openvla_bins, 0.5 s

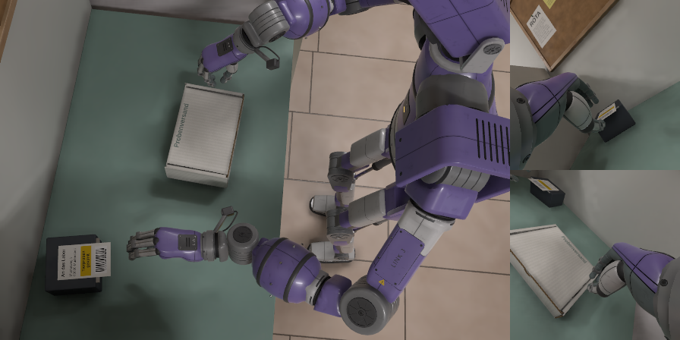R -88 -216 1371, -9 35 93, -98 14 -15, 10, tips 15 35 124, 21 59 126, 4 59 125, -13 60 122. L -244 167 1243, -80 27 54, 60 28 75, 38, tips 15 -21 124, 21 -73 126, 4 -73 125, -12 -73 122. Base. Camera 1354, 6 -34 -94

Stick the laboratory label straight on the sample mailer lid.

128 128 128 128 128 128 26 128 128 128 128 128 128 128 128 128 128 128 128 128 128 128 128 128 128 101 128 128 128 128 128 128 128 128 128 128 128 128 128 135 128
